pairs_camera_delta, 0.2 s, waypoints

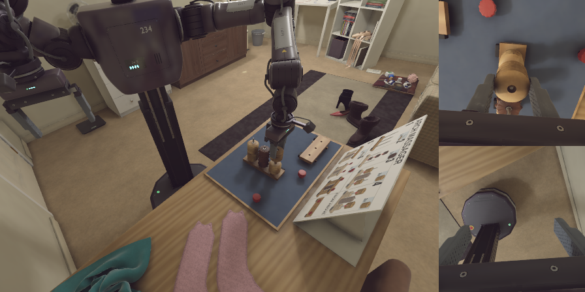R -379 -53 495, 9 73 68, -90 35 -26, 110. L 209 17 728, 9 73 68, -69 54 -48, 44. Base. Camera 662, -9 -73 -68

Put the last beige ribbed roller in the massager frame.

R: position x=+0 y=+1 z=+0 | L: position x=+2 y=+15 z=+14 rotation rx=-0.1 ry=+0.1 rz=+0.0 grip=-10 | base forward=+0 left=+0 turn_left=+0.0
